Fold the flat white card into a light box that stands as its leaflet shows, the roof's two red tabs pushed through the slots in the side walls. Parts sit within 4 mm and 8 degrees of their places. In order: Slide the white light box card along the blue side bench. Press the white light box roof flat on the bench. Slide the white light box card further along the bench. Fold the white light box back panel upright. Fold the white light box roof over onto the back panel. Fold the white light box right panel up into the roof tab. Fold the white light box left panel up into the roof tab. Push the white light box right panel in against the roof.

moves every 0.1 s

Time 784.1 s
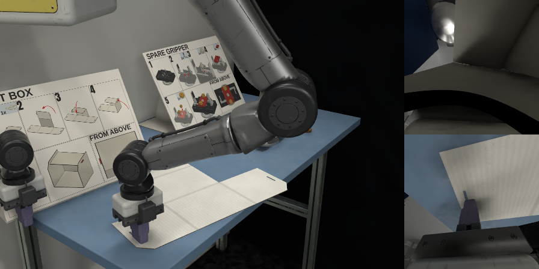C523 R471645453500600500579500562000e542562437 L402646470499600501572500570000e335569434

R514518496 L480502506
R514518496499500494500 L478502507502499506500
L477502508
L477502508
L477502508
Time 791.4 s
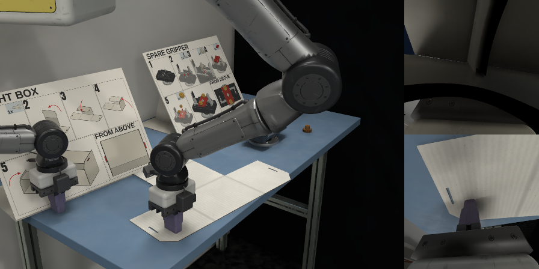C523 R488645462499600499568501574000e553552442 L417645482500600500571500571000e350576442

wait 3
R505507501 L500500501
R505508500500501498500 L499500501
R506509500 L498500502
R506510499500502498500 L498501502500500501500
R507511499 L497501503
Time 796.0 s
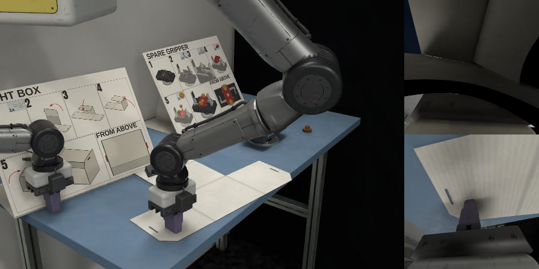C523 R488645462500600500572500570000e552553442 L414645483498600500572502570000e348575442

L485502508
L485502507502499503500
L486502507
hold
hold
L486502507501499504500
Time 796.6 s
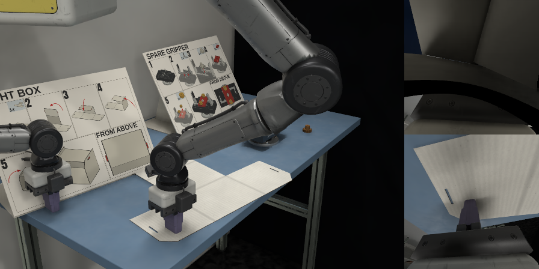C523 R488645462500600500572500570000e552553442 L414645483498600500572501569000e347575442

R511517495499502496500 L485502507
hold
L484502507502499504500
L484503507
L483503507
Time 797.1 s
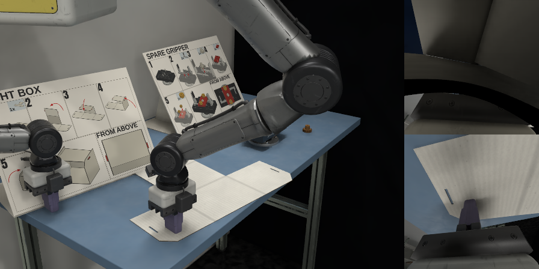C523 R488645462500600500572500569000e552553442 L413645483498600500572501569000e347575442

R511518495 L483502507501499505500
L483502507
L483502508
L483502507502500504500
hold
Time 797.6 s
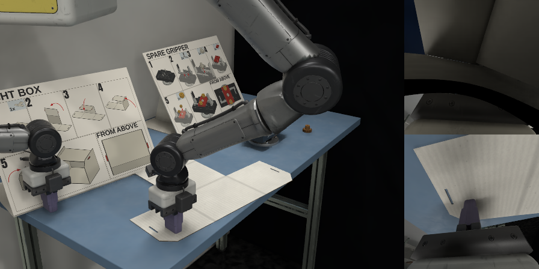C523 R488645462499600500572500569000e552553442 L412645483498600500572502569000e346575442

L483502508
hold
hold
L484502508
hold
L483502507
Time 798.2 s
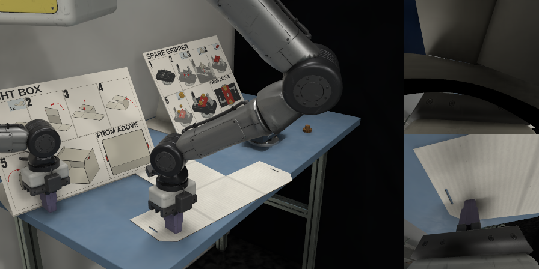C523 R488645462500600500572500569000e552553442 L412645484498600500573502568000e346575443

hold
L484502508
L484502508
hold
L484502508502500504500
L484502508
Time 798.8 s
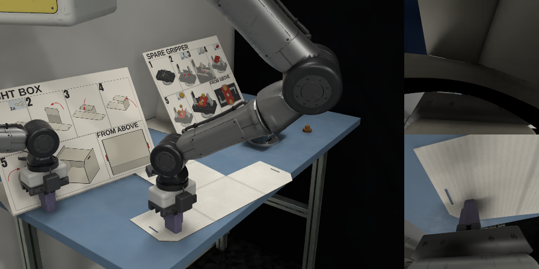C523 R488645462500600500572500569000e552553442 L411645484498600500573502568000e345575443

R511518495498501495500
hold
hold
L484502507
L484502507
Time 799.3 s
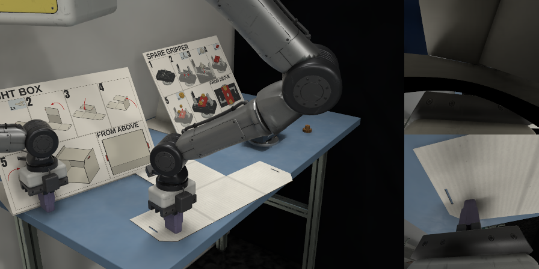C523 R488645462500600500572500569000e552553442 L410645484497600500574502568000e345575443

L484502507
L484502507501499504500
L484502507
L484502507
L483503507
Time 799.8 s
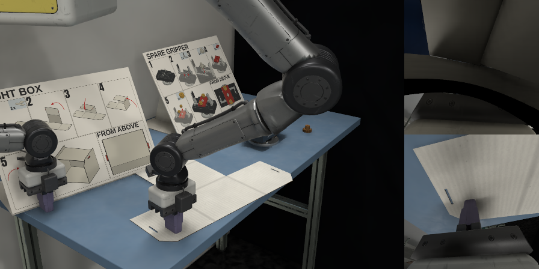C523 R488645462500600500572500569000e552553442 L410645484498600500574502567000e344575443

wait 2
L484503507
L484503507
hold
L484502507502500504500
hold
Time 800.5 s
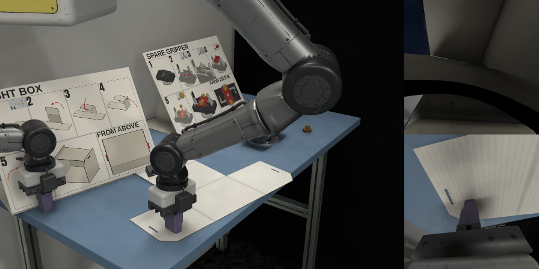C523 R488645462500600500572500569000e552553442 L409645484498600500574502567000e343574443

hold
R511518494499502496500 L485503508
hold
L485503507
hold
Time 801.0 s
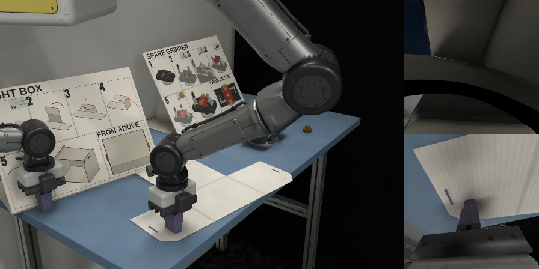C523 R488645462500600500573500568000e552553442 L409645484498600500575502567000e343574443

L485502507501499503500
hold
L485503507
hold
L485503507
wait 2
R509516495 L488502505
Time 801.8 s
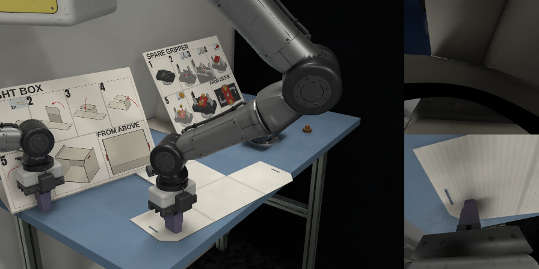C523 R488645462500600500573500568000e552553442 L408645484498600499575502567000e343574443

R508514496499501497500 L491501504501500503500e496500504
R506512497499501498500 L493501503501500502500
R504510498 L496500502501500501500
R502508499499500499500 L499500501
R500506500500500500500 L501499500500500500500
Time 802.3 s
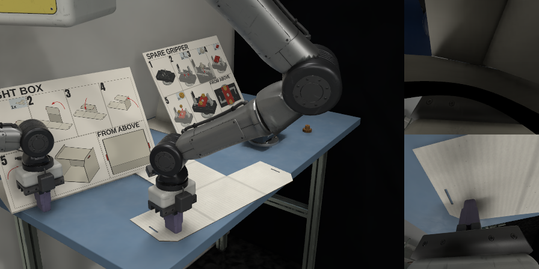C523 R488645462500600500573500568000e552553442 L408645484498600500575502566000e342574444

R500504500 L504499497
R500502500 L505500494
R500500500 L505500492
R500498500 L504499494
R500498500 L503500496
